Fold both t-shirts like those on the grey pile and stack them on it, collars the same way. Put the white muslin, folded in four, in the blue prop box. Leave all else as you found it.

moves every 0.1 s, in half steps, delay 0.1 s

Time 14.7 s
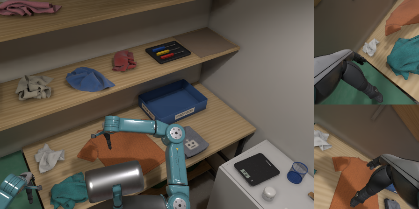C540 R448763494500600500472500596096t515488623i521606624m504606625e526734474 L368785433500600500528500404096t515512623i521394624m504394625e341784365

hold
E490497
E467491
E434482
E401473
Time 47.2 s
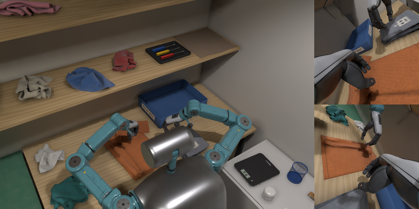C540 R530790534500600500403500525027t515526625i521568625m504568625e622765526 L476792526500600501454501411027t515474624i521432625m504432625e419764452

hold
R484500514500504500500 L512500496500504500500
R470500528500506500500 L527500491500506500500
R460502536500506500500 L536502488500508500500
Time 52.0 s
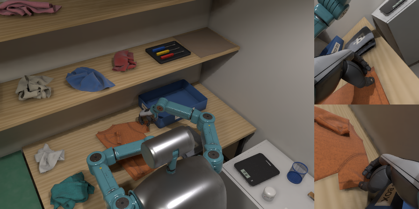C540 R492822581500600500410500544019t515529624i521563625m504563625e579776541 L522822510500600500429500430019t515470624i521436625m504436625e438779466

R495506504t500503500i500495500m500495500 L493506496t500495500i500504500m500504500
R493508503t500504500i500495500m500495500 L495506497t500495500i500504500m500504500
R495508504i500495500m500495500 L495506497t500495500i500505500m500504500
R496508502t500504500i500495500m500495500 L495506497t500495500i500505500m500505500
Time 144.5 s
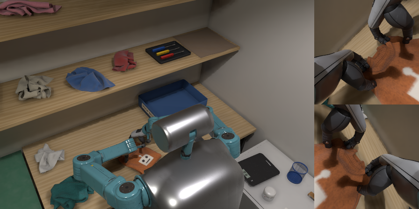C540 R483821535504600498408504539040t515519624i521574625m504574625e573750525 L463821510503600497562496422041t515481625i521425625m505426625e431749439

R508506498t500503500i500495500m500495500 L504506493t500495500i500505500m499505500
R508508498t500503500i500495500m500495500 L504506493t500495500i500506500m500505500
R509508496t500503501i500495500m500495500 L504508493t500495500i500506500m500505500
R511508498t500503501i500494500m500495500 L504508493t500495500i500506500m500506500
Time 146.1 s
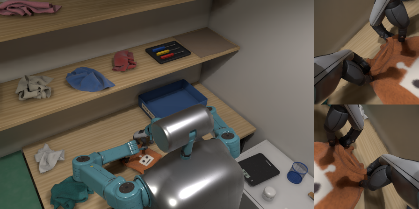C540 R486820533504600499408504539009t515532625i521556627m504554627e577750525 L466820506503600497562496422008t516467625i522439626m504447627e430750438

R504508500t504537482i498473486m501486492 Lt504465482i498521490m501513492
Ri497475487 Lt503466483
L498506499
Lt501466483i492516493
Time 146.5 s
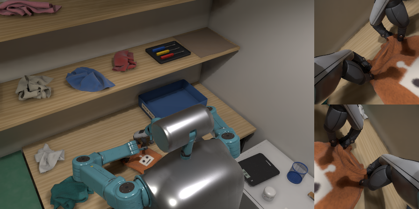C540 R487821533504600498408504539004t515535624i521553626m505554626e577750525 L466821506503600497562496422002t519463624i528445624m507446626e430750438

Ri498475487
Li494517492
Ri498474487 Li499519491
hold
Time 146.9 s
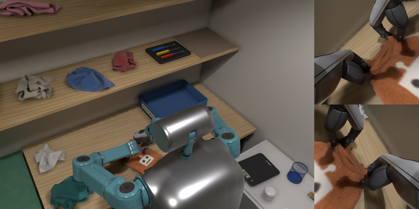C540 R487821533504600498408504539003t515535624i521553626m505554626e577750525 L466820506503600497562496421002t517462624i523444624m507447626e430750438

R504506500 L498504499
R504498500499500502500t504536483 L499496497499500502500
R506486499501500503500 L499486497501500503500
R506476499502502504500 L500476496504500505500
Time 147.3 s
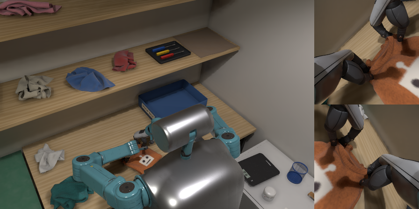C540 R487820533504600498408504539003t515535624i521553626m505553626e577750525 L466820506503600497562496421001t517462624i518445624m506448625e430750438

R506468499503502507500 L502470497504500505500m499512494
R505464496 L505466496
R505464496m500486493 L506464494
R506464494 L508466495
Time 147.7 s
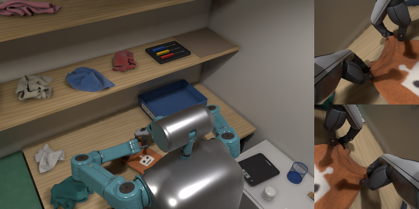C540 R488814532500600500408500540003t515535625i521553626m505553625e581748526 L467814505500600499562499421001t517462624i518445624m506448625e429747438

R509468494 L506468494
R509470494t504537482i497473486 L509470494
R508476495 L506476494e498482506
R504486498 L504486498
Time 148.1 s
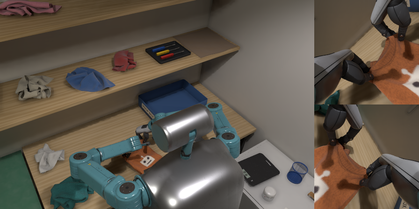C540 R490807531500600500408500540002t515535625i521553626m501551625e584745527 L468807504500600499561499421001t517463624i517445624m506448625e428744438

Rt504537482i496473487 L501496498
R500500500
hold
Rt504538482m504487494
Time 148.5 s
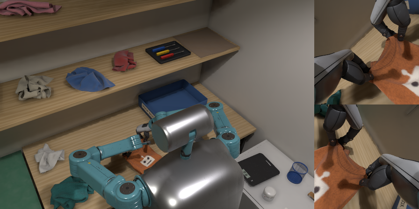C540 R490805531500600500408500540002t516534625i522552626m501551625e584744528 L469805503500600499562499421001t517463624i517445624m506448625e428743438

hold
R500492500i496473486 L500494500502498501500
R501480498t504539481 L503480499
R504466498e504476505 L506466499
R505460496 L505460496
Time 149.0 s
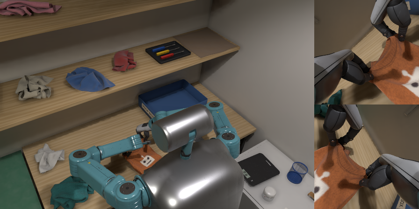C540 R490803530500600500408500540002t515534625i522552626m501550626e584743528 L469803503500600500562500422001t517463624i517445624m506448625e428742439

R505456496 L505458496
R503454495500498500500 L505454496
R502448497 L505450496500500500500
R505448496 L504448498
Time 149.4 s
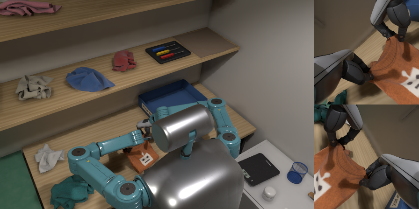C540 R491794530500600500408500539002t515534625i522552626m501550626e586738529 L470794502500600500562500422001t517463624i517445624m506448625e427738439

R504446498 L504446498e496466502
R504446498 L502446497500500500500e500464504
R502446497 L503446499
R502448497 L503450499
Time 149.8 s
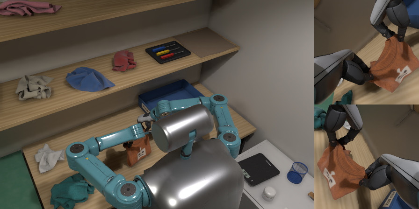C540 R492783529500600500408500539002t515534625i522552626m501550626e587733529 L471782502500600500562500422001t517463624i517445624m506448625e427731439

R501450498e502470501 L504452498
R503456499e500470500 L502454497
R503458499 L501458498
R500462500 L500464500
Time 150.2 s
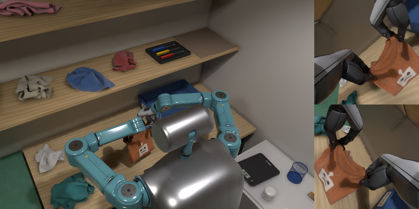C540 R492772528500600500408500539002t515534625i522552626m501550626e587727530 L472772502500600500562500422001t517463624i517445624m506448625e427726440

R500474500 L500472500
R500488500
hold
hold
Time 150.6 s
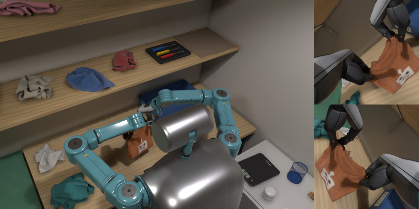C540 R493766528500600500408500539002t515534625i522552626m501550626e587724530 L472766501500600500562500422001t517463624i517445624m506448625e427723440

hold
hold
hold
hold
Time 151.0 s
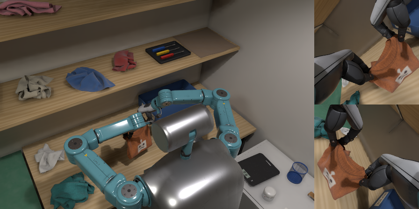C540 R493766528500600500408500539002t515534625i522552626m501550626e587724530 L472766501500600500562500422001t517463624i517445624m506448625e427723440

hold
hold
hold
hold
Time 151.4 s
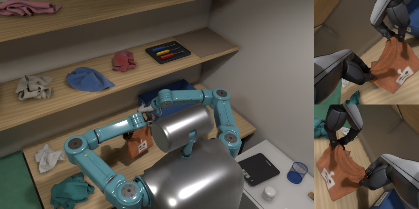C540 R493766528500600500408500539002t515534625i522552626m501550626e587724530 L472766501500600500562500422001t517463624i517445624m506448625e427723440

hold
hold
hold
hold
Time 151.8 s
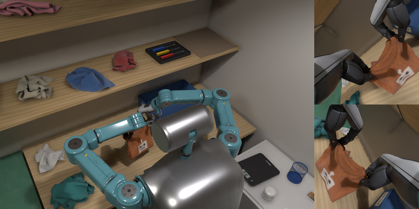C540 R493766528500600500408500539002t515534625i522552626m501550626e587724530 L472766501500600500562500422001t517463624i517445624m506448625e427723440

hold
hold
hold
B499499497
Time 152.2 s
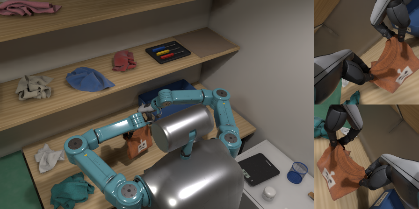C540 R493766528500600500408500539002t515534625i522552626m501550626e587724530 L472766501500600500562500422001t517463624i517445624m506448625e427723440

B494491487
B485478472
B477466457
B471458447
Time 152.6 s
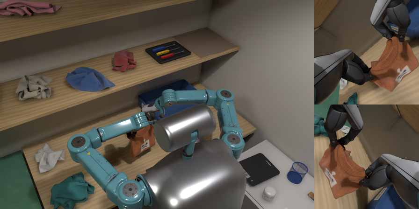C540 R501767530501600500410501543002t515534625i522552626m501550626e597724527 L479767504501600500559500419001t517463624i517445624m506448625e433723444

B469454441
B469455442
B472460447
B477468457
